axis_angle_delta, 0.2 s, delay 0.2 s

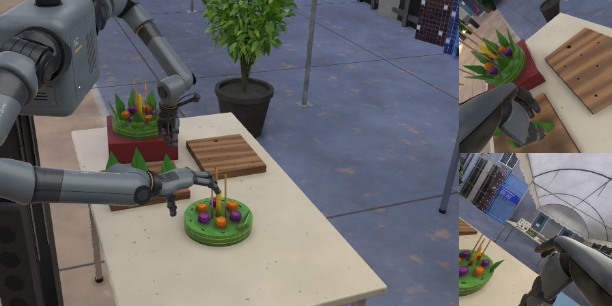R 417 -159 272, 37 35 -86, 76 42 50, 96, tips 17 -13 122, 29 106 123, 6 107 125, -18 107 121. L 294 380 148, 15 -31 -94, 41 -84 34, 26, tips 16 -26 124, 25 -68 124, 6 -68 124, -13 -40 67. Base. Camera 547 -1357 1038, -3 88 -47, 100 5 3

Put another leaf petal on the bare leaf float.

right position: 0.0 0.0 0.0; thumb: 0.0 0.0 0.0; index: 0.0 0.0 0.0; middle: 0.0 0.0 0.0; ring: 0.0 0.0 0.0
left position: -2.8 0.9 -0.9; rotation: -0.14 0.04 -0.99 4.1; thumb: 0.0 0.0 0.0; index: 0.0 -0.1 0.0; middle: 0.0 0.0 0.0; ring: 0.0 0.0 0.0
base: 0.0 0.0 0.0
